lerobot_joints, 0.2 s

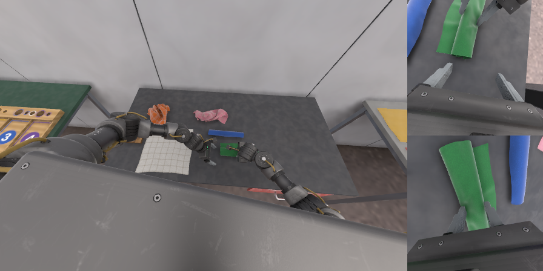R joints 16 17 -46 86 -21 -66 -29, 489 -132 829, 39 4 -92, 91 11 39, 42. L joints 48 22 -98 83 -28 -14 49, 431 16 844, 8 -56 -82, -99 -15 0, 100. Torso joints 944. Base. Head 12 60. Camera 115 13 1623, 49 10 -87, 21 -98 0
{"right_j1.pos": 16.1, "right_j2.pos": 17.3, "right_j3.pos": -45.8, "right_j4.pos": 86.4, "right_j5.pos": -21.2, "right_j6.pos": -65.8, "right_j7.pos": -28.6, "right_grip.pos": 39, "left_j1.pos": 48.3, "left_j2.pos": 22.2, "left_j3.pos": -97.8, "left_j4.pos": 82.9, "left_j5.pos": -27.8, "left_j6.pos": -14.2, "left_j7.pos": 48.7, "left_grip.pos": 90, "t1.pos": 943.9, "forward.pos": 0.0, "left.pos": 0.0, "turn_left.pos": 0.0, "pan.pos": 12.0, "tilt.pos": 60.0}

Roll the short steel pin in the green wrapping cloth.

{"right_j1.pos": 16.9, "right_j2.pos": 20.8, "right_j3.pos": -53.8, "right_j4.pos": 88.2, "right_j5.pos": -11.1, "right_j6.pos": -62.1, "right_j7.pos": -29.3, "right_grip.pos": 37, "left_j1.pos": 48.3, "left_j2.pos": 22.1, "left_j3.pos": -97.8, "left_j4.pos": 83.0, "left_j5.pos": -27.8, "left_j6.pos": -14.3, "left_j7.pos": 48.7, "left_grip.pos": 90, "t1.pos": 943.9, "forward.pos": -0.1, "left.pos": 0.0, "turn_left.pos": 0.0, "pan.pos": 12.0, "tilt.pos": 60.0}
